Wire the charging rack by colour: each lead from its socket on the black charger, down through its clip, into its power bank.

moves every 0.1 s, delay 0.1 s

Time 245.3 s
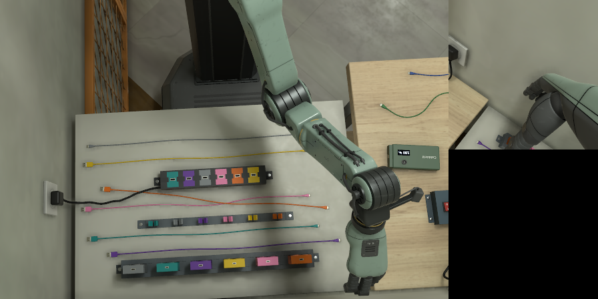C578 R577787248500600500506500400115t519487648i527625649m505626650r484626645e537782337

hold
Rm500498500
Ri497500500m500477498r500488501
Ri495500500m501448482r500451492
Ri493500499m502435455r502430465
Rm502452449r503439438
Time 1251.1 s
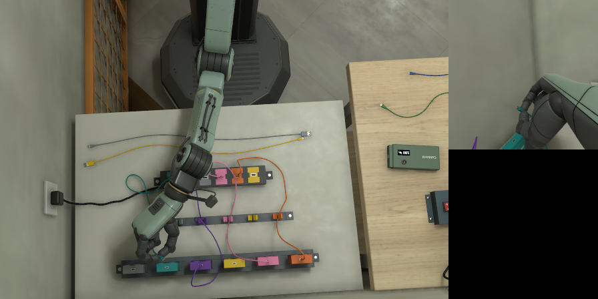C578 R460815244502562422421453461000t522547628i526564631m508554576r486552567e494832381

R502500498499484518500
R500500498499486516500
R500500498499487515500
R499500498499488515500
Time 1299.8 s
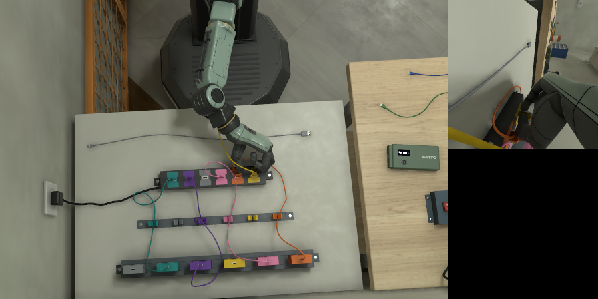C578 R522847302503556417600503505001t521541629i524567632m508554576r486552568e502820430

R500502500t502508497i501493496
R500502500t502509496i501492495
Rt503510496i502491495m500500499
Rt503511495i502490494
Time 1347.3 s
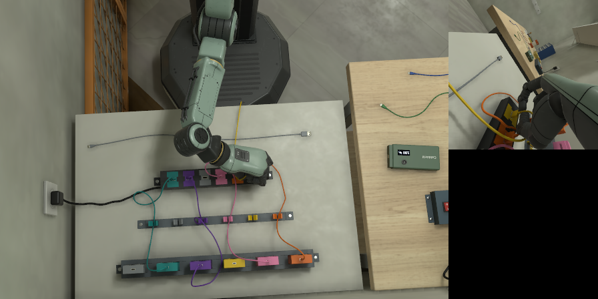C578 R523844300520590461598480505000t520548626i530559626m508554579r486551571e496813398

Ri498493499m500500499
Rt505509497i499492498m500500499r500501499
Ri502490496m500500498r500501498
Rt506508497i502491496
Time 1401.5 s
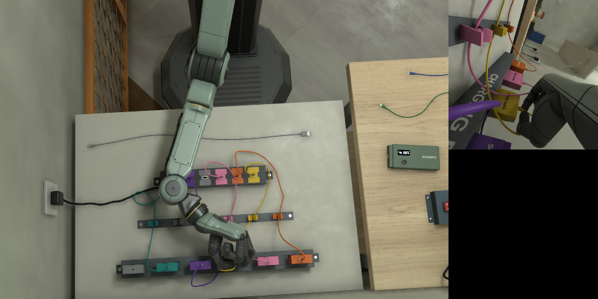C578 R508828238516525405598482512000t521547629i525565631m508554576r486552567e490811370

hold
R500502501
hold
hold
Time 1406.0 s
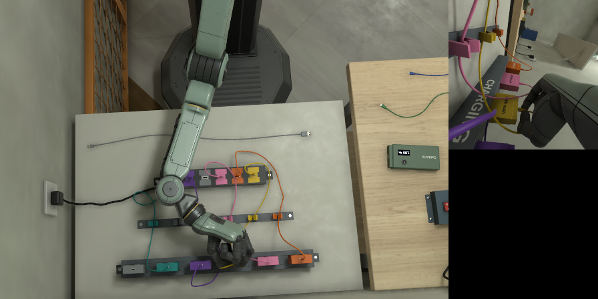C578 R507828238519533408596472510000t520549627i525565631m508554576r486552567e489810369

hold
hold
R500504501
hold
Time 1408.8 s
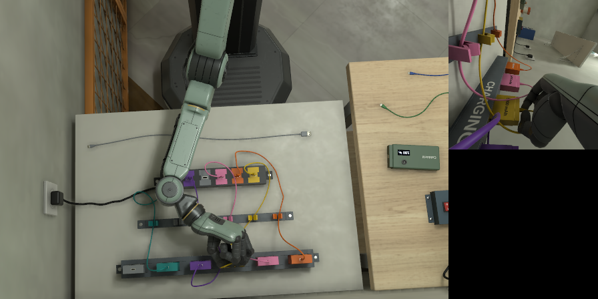C578 R507829239520535408595469509000t519549627i525565631m508554576r486552567e489810368

hold
hold
hold
R501504500
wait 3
R500505500
hold
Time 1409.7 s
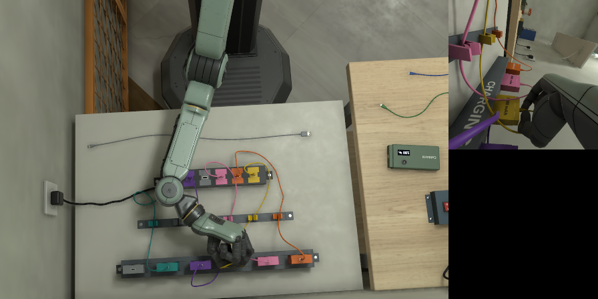C578 R507830239520535408595470510000t519549627i525565631m508554576r486552567e489810368

hold
hold
R501503500
R501501500
hold
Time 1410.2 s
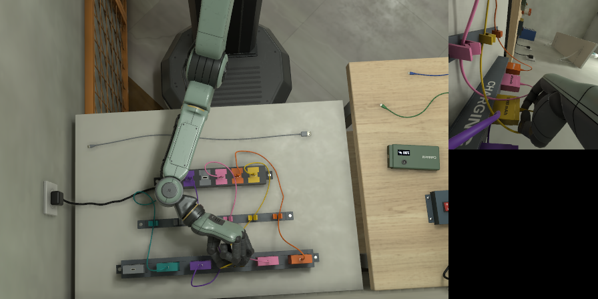C578 R507829238520535408595470510000t520549627i525565631m508554576r486552567e489810368

hold
Rt504509496i502489493m500500501r500500501
Rt503500499i501498496m500499506r500498505
Rt503490502i499508499m500499511r500497508
Rt503487503i499511500m500499510r500499507
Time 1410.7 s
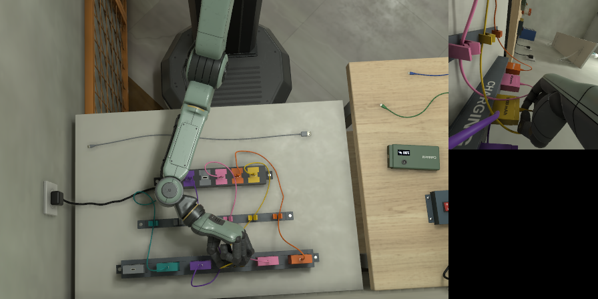C578 R507830238520535409595470510000t520547627i525567630m508552581r486550572e489810368

Rt502487503i498511501m499500505r500499507
R500500500t502490502i499506501m499500503r500499505
Rt503492501i500502500m500500503r500499504
hold
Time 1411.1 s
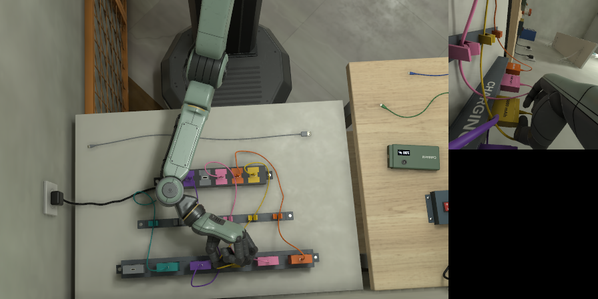C578 R508829239520535408595470510011t521535629i523577631m508552589r487548579e489810368

Ri500499500
Rt503497500
R500502501t503497501
R499502502501500500500t503498501
R498501505502500502500
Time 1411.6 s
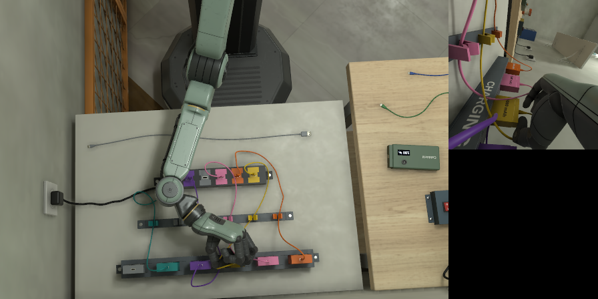C578 R507829239520536409595471509011t522534628i523577631m508552590r486548580e489810368

R498499509503500504500t503499501
R498496513505501506500t503499500
R497492518507501510500t502500500
R496490519508501511500t499502500
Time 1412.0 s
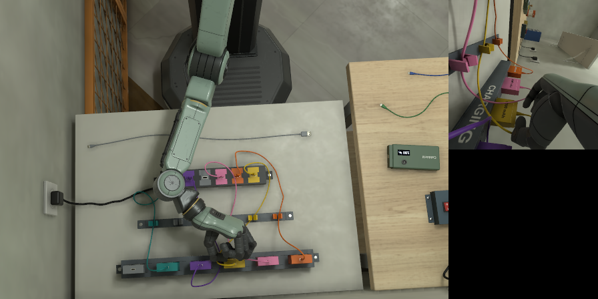C578 R506827246514546412598482506012t525533629i523577631m508552590r486548580e491813373

R496492515508501510500
R498495509505501507500t498502500
hold
hold
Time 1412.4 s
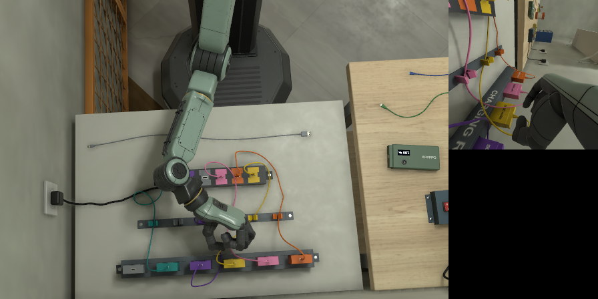C578 R505826250509552415599490504010t523535629i523577631m508552590r486548580e492814375

hold
hold
hold
R500496505
R500492510501500500500
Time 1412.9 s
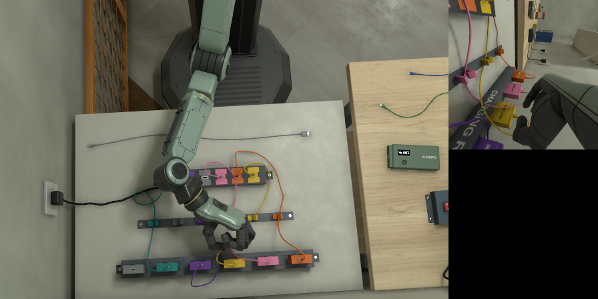C578 R505825251509552415599490504010t522535629i523577631m508552590r486548580e492814375

R502488517502501499500
R505485523504503498500
R511488525508508495500
R519493524513512492500
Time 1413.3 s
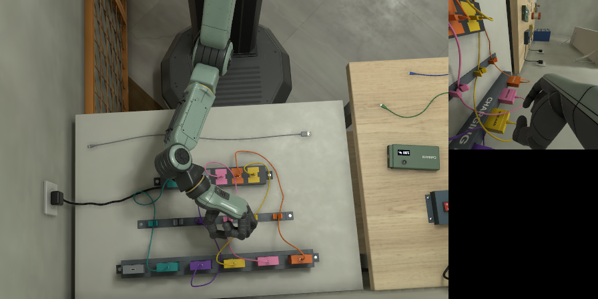C578 R507820260506558419599486497010t522535629i523577631m508552590r486548580e494817382

R524498523516515490500
R527500523517517488500
R528500524517518487500
R528500524516518487500
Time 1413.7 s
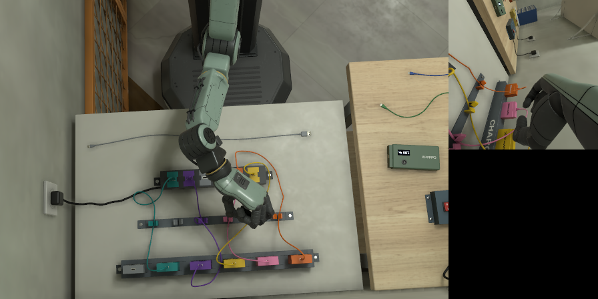C578 R518820271499576435591474467010t522535629i523577631m508552590r486548580e500821390

R528502525515518486500
R527503524514517487500
R521502519511512490500
R513502513508508493500
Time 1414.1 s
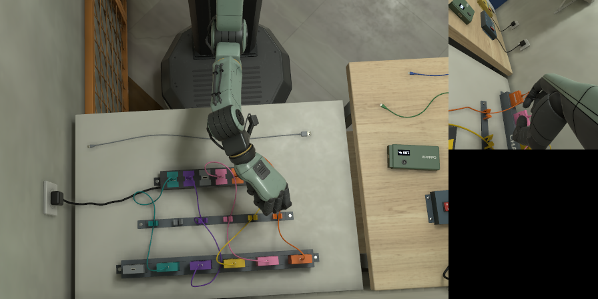C578 R530821282500588453574468441010t522535629i523577631m508552590r486548580e504823397

R506502506504504496500
R502501502
hold
R500500500500500500500
hold
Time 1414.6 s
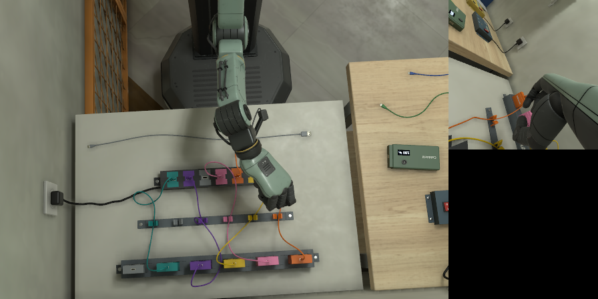C578 R531822283501590456570468437010t522535629i523577631m508552590r486548580e505823398

hold
B493500500
B481500500
B469500500
B465500500
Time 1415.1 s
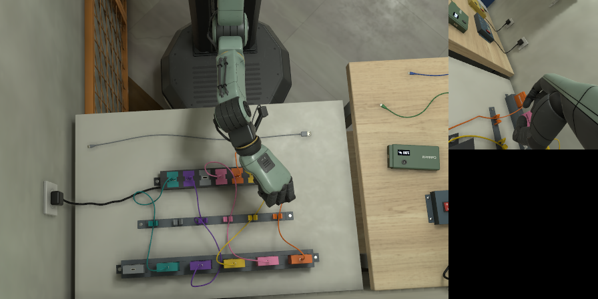C578 R531823290501590456571468437010t522535629i523577631m508552590r486548580e504823406

B470500500
B483500500
hold
hold
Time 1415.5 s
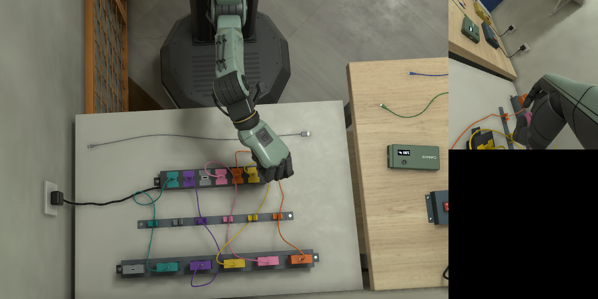C578 R530822299501590456571468437010t522535629i523577631m508552590r486548580e504823415

hold
hold
hold
hold
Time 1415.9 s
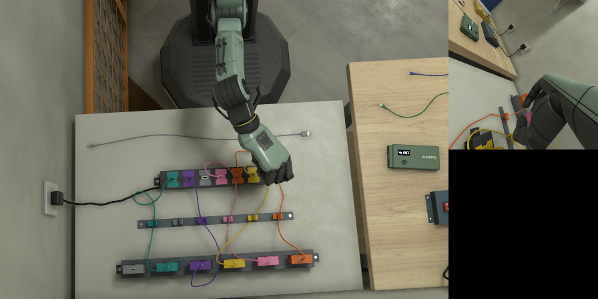C578 R530822300501590456571468437010t522535629i523577631m508552590r486548580e504823414

hold
hold
hold
R501499502
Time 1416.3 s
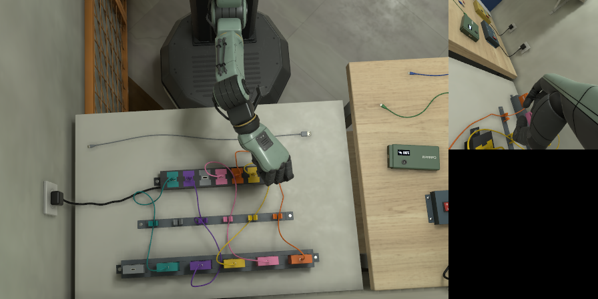C578 R530822299501590456571468437010t522535629i523577631m508552590r486548580e504823414

R504501505502503498500
R508504510505506495500
R514508518509510491500
R520512526513514488500
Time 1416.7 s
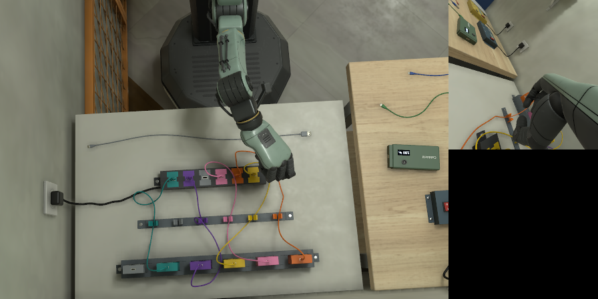C578 R534824304505593463562468428010t522535629i523577631m508552590r486548580e504824418

R523516531515516485500
R524519534517516484500
R523521535517516484500
R523523536517517484500
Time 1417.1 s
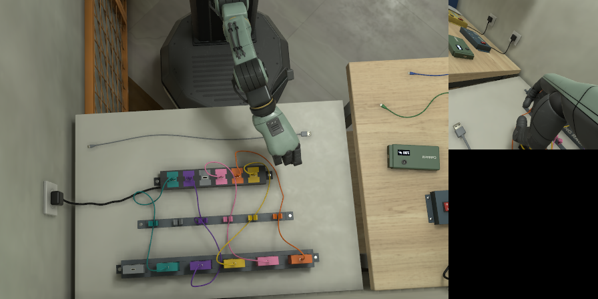C578 R545832320521596483534477409010t522535629i523577631m508552590r486548580e505825430

R522524536518516484500
R521525534517515485500
R516526526514512489500
R511526519510508493500
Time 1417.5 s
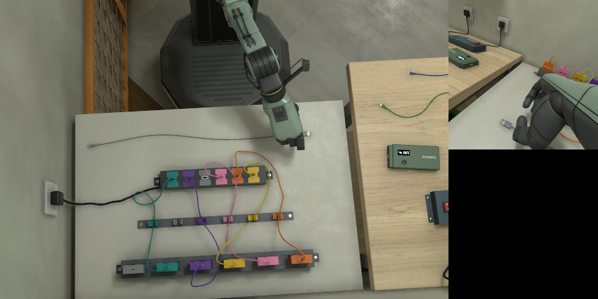C578 R555843335539592499509495401010t522535629i523577631m508552590r486548580e502825441

R506522510505504496500
R502515504502501498500
R500507500
hold
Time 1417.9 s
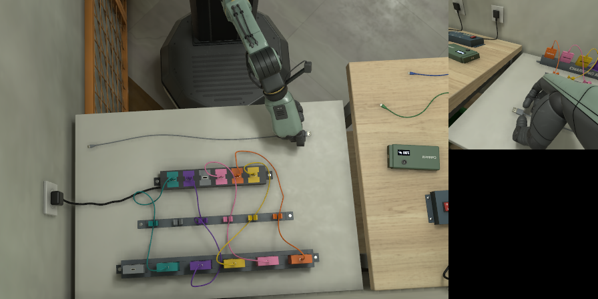C578 R557850338543590502506500400010t522535629i523577631m508552590r486548580e501825444

hold
hold
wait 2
R503504496
R505508492
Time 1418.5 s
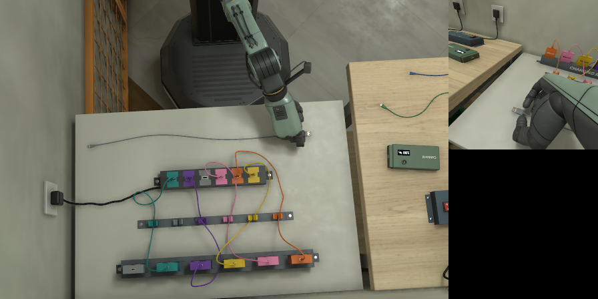C578 R557851337542591502506500400010t522535629i523577631m508552590r486548580e501825444

R505510491500501501500
R505512492
R503511496500501500500
R501509499
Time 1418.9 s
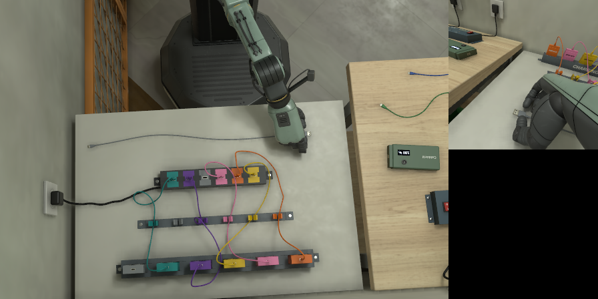C578 R559856334542591502505500400010t522535629i523577631m508552590r486548580e502825441

R500507500
R500505500
hold
R500504501
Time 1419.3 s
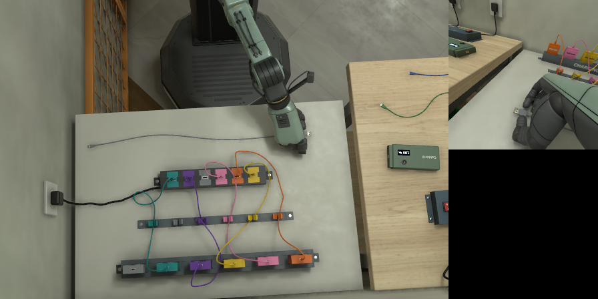C578 R559857334542591502504500400009t523536628i523576630m508552590r486548580e501825442

hold
Rt499501501
Ri500499500
Rt499504500i500495500
hold
R500504500i500495500
Rt499502501i500495501
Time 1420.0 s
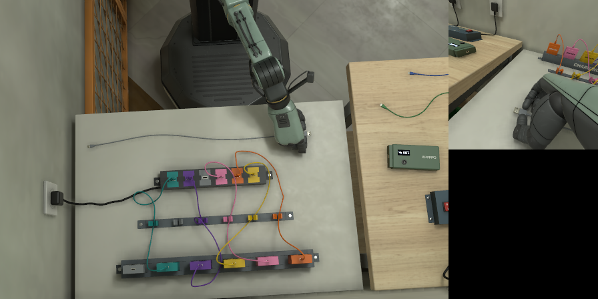C578 R559857334542591502504500400003t523539628i524571630m508552590r486548580e501825442

hold
Rt499502500i500498500
Rt499500499
Rt500503498i501495497m500500497r500500497
Rt500506497i501492496m500499496r500500496
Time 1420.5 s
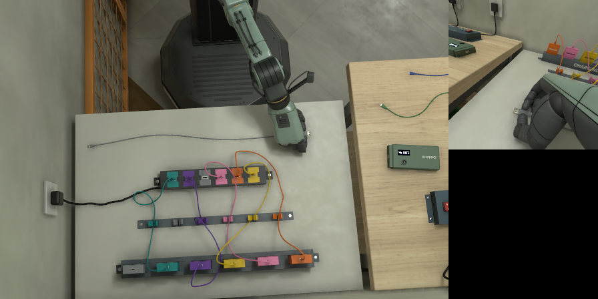C578 R559857333542591502504500400002t523540627i524569630m508552588r486548578e501825442

hold
Rt500508497i501492496m500500496r500500496
Rm500500496
Rm500500496r500500497
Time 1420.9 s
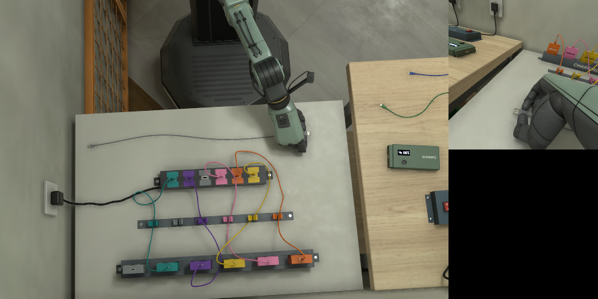C578 R559857333542591502504500400001t523540627i524569630m508552583r487548574e501825442

Rm500500496r500501497
hold
Rm500500496r500501497
hold
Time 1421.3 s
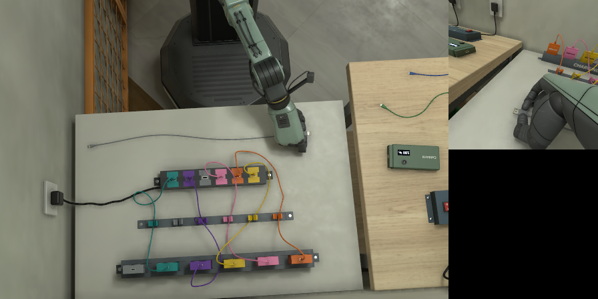C578 R559857333542591502504500400001t523540628i524569630m508552579r486550571e501825442

Rm500501497r500501497
hold
hold
R500502501m500501499r500501499
R500501501
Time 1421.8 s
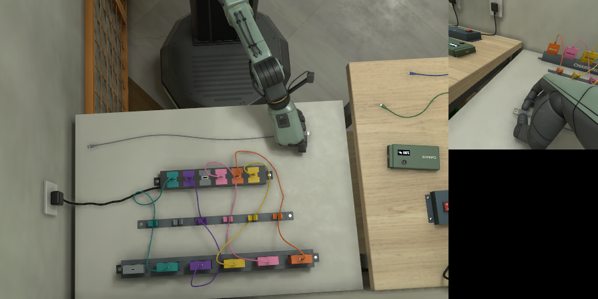C578 R559857333542591502504500400002t523540628i524569630m508553576r486551568e501825442

R500498501
R500493501
R501486501498499502500t501505498i501494497
R501481502495498506500t501503500i501496499
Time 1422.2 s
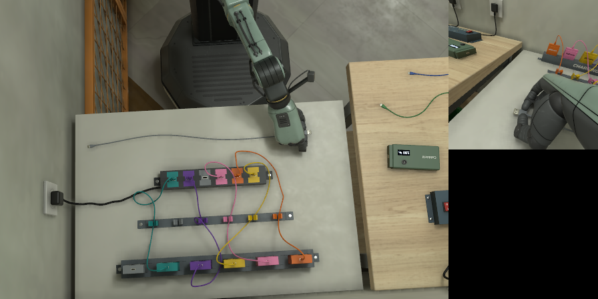C578 R559854334541591501505499400002t523540628i524569630m508554576r486551567e501825441

R502478503491495513500
R503478504487493520500t500504499i501496498
R503477505483492524500t500505498i501495497
R501477505481491527500i501494497
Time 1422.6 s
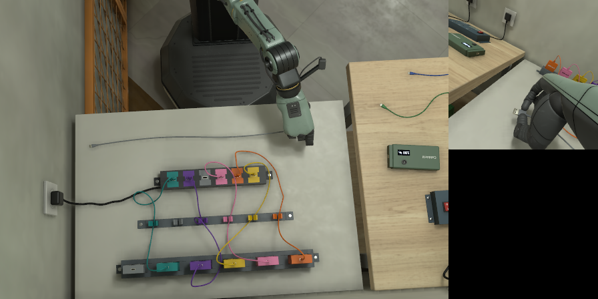C578 R559845335515598485517483403002t523540629i525568631m508554576r486551567e500825441

R500476504481492528500t501506497i501493496
R499475503481493528500t501507497
R499473502481494529500t501508496i501492495
R498472503481495529500
